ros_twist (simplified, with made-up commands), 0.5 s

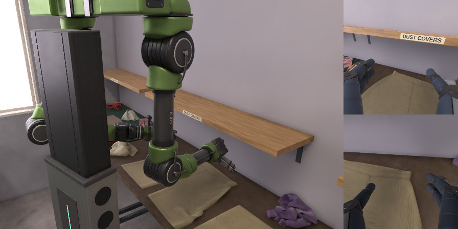R 551 -171 925, 67 -6 -74, -9 -100 0, 110, tips 0 -64 146, 12 63 147, -12 63 147. L 429 102 1084, 99 -3 -14, -3 -100 -1, 110, tips 0 64 146, 12 -63 147, -12 -63 147. Base. Camera -528 -746 1607, 72 61 -33, 64 -77 0

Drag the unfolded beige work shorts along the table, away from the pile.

right_twist: {linear: {x: 0.029, y: -0.010, z: -0.046}, angular: {x: 0.00, y: 0.00, z: -0.06}}
right_gripper: {position: 0.070}
right_thumb: {thumb_x: 0.000, thumb_y: 0.039, thumb_z: 0.000}
right_index: {index_x: 0.000, index_y: -0.039, index_z: 0.000}
right_middle: {middle_x: 0.000, middle_y: -0.039, middle_z: 0.000}
left_twist: {linear: {x: -0.106, y: -0.089, z: -0.086}, angular: {x: 0.06, y: 0.57, z: -0.13}}
left_gripper: {position: 0.071}
left_thumb: {thumb_x: 0.000, thumb_y: -0.038, thumb_z: 0.000}
left_index: {index_x: 0.000, index_y: 0.038, index_z: 0.000}
left_middle: {middle_x: 0.000, middle_y: 0.038, middle_z: 0.000}
cmd_vel: {linear: {x: 0.000, y: 0.000}, angular: {z: 0.000}}
